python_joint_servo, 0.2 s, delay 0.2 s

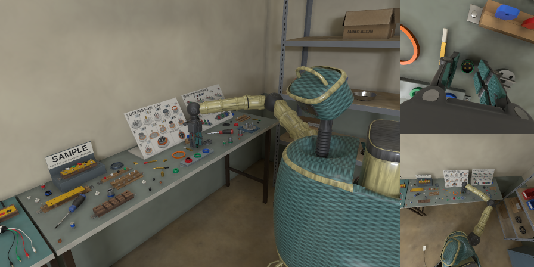R joints 112 49 69 88 104 87 -131, 825 -337 28, 1 0 -100, -22 -98 0, 43. Torso joints 400. Base. Camera -51 908 735, 52 -76 -39, -84 -54 -6
arm.servo_j([1.960, 0.853, 1.209, 1.537, 1.821, 1.515, -2.291])
arm.gripper.move(0.043)
torso.move(0.400)
base.move(0.000, 0.000, 0.000)

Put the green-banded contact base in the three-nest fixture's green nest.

arm.gripper.move(0.021)
